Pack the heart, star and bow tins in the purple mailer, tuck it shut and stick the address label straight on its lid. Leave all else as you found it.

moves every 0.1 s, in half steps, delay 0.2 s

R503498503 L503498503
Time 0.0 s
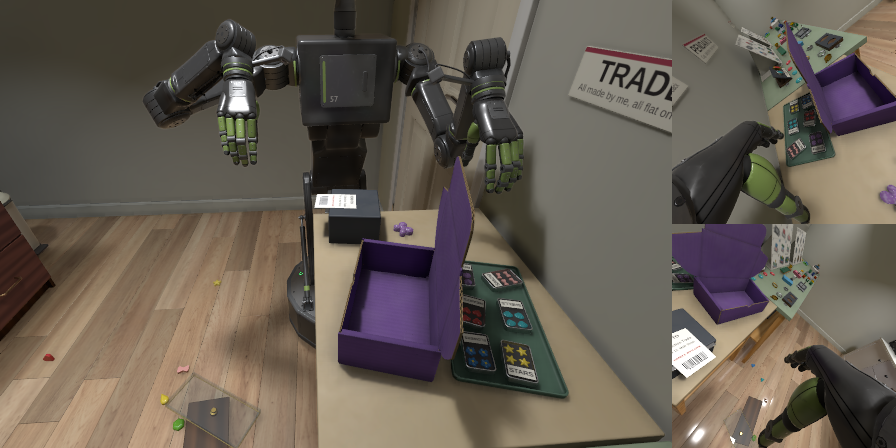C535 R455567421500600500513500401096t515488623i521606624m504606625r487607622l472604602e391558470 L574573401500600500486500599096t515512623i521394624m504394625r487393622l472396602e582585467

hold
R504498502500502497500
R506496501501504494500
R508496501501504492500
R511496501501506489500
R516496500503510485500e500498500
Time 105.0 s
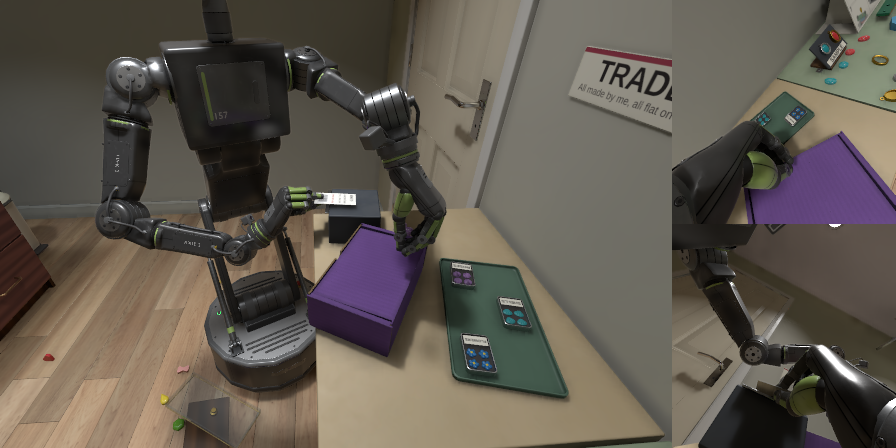C535 R490597419595504530504400501000t515539625i517550625m506544570r490540562l479539556e373608413 L531587360476596489411482543000t514456624i521446625m504448625r487449622l473447609e530560449

R542470435502510519500i500499499r500501498l500501498
R547474418503514523500
R544476408505518525500
R540478403507522525500
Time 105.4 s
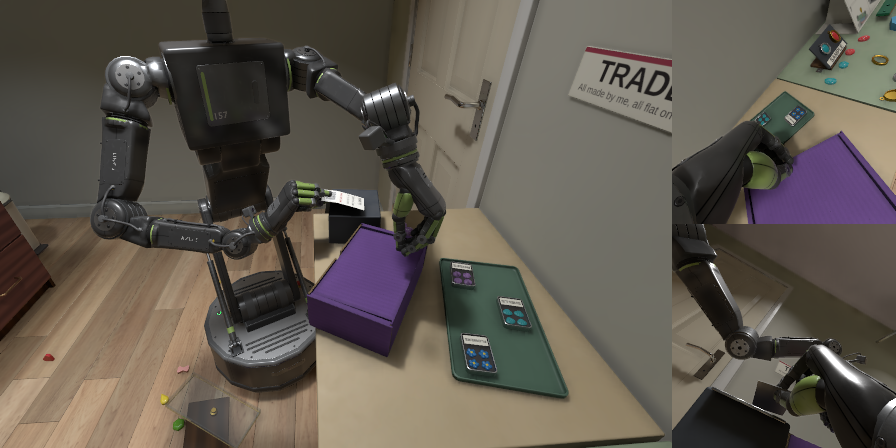C535 R499591405596516523517402498000t515539625i517550625m506544566r490541559l479540553e377603405 L531587360476596489411482543000t514456624i521446625m504448625r487449622l473447609e530560449

R534478403506526521500
R534476403505528516500
R534478408506526513500
R531482415504524512500 Li500502500
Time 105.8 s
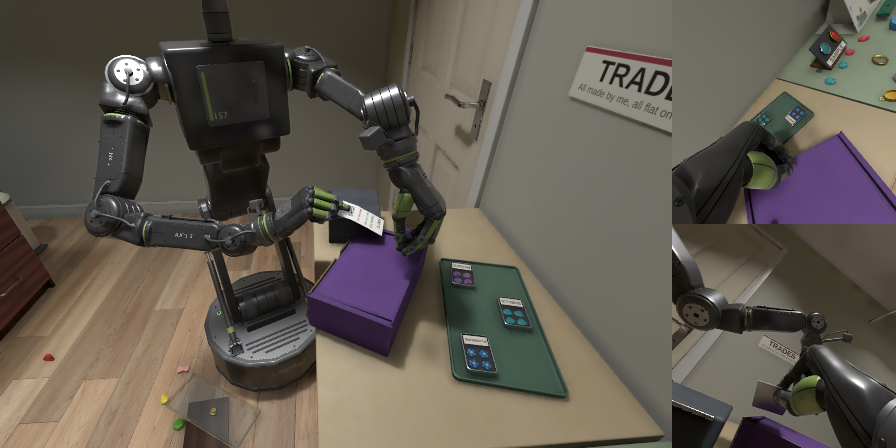C535 R506588386595529510530405490000t515539625i517550625m506544566r490541559l479540553e383597398 L530587360476596489411482543000t514456624i521446625m504448625r487449622l473447609e530560449

R524486434504520507500
R516492451501516504500 Li500503499
R510498474500510503500
R502498490
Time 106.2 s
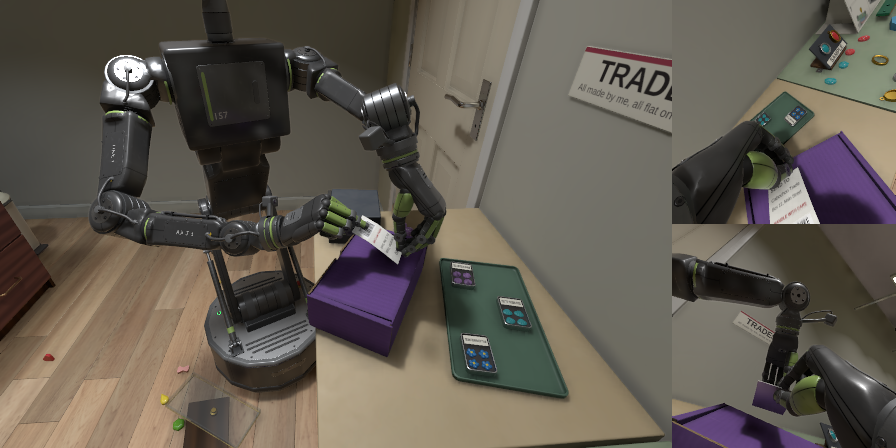C535 R513585368593536496535408482000t515539625i517550625m506544566r490541559l479540553e389594396 L531587360476596489411482543000t514456624i521446626m504448625r487449622l473447609e530561449

R499498498
hold
hold
hold
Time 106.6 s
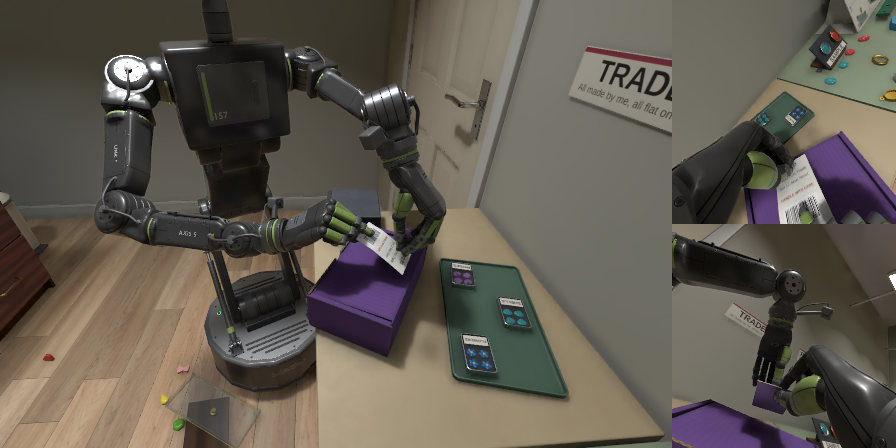C535 R514585365593537493535408481000t515539625i517550625m506544566r490541559l479540553e390594396 L531587360476596489411482543000t514456624i521446625m504448625r487449622l473447609e530561449

Rt502508497i500499499m500501499r499501499
hold
R498496504
hold
hold
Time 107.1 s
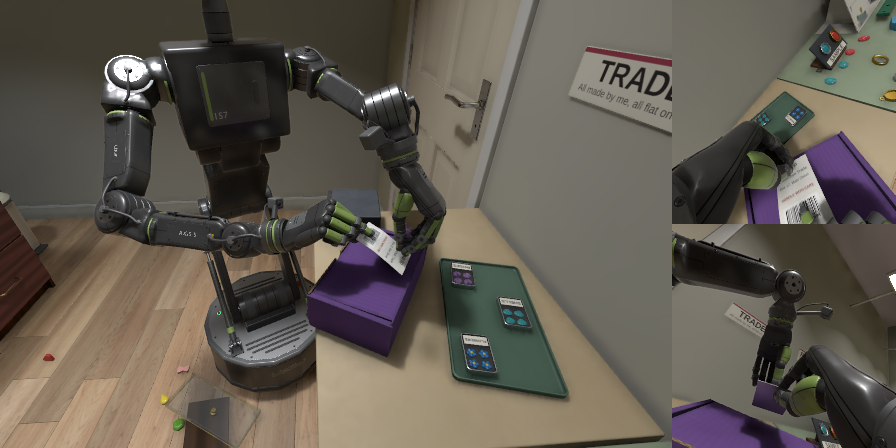C535 R514585365593537493535408481000t515539624i517550625m506545565r490542558l478540553e390594396 L531587360476596489411482543000t514456624i521446625m504448625r487449622l473447609e530561449

hold
R497504503502504499500 L496502501503500500500
R495512504503506500500 L492508499507502502500
R492522506503508500500 L486516496513504503500
R490528503503510500500 L482522494517504505500
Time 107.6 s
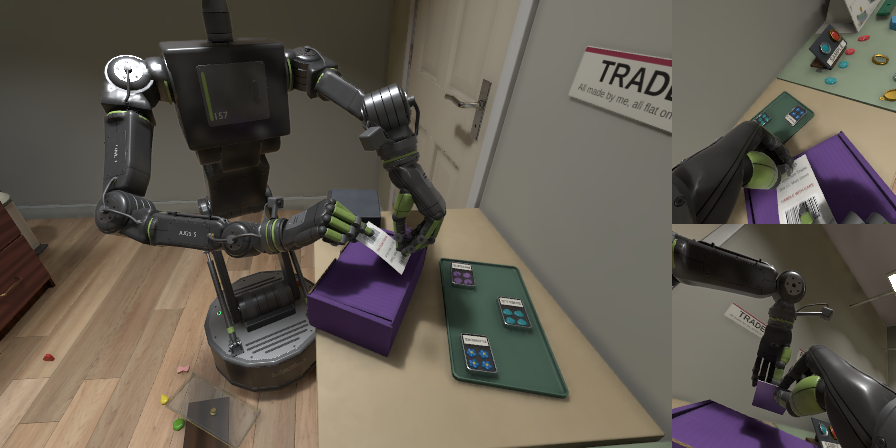C535 R513586365593537492534408479000t515539624i517550625m506545565r490542558l478540553e390596398 L530588360475596490412481543000t514456624i521446625m504448625r487449622l473447609e529560448

R488530504503508500500 L479528494517504505500
R491522505 L483530495515502503500
R494514505 L487528497510502502500
R498506504 L492526499504502502500
